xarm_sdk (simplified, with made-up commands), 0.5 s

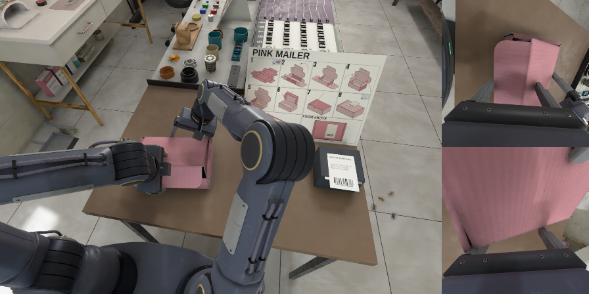R 495 -2 48, -5 44 -90, -12 89 44, 98. L 334 26 101, 41 6 -91, 90 12 42, 87. Base. Camera 49 -205 677, 56 12 -82, 16 -99 -3
right.set_servo_cartesian([495.4, -1.7, 47.5, 154.0, 0.8, -172.5])
right.set_gripper_position(760)
left.set_servo_cartesian([334.0, 26.3, 101.2, 155.3, -0.4, 97.9])
left.set_gripper_position(673)
base.move(0.0, 0.0, 0.0)

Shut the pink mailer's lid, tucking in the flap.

right.set_servo_cartesian([490.0, -1.2, 46.9, 153.9, 0.3, -171.8])
right.set_gripper_position(761)
left.set_servo_cartesian([382.8, 33.2, 106.0, 170.9, -0.1, 98.2])
left.set_gripper_position(653)
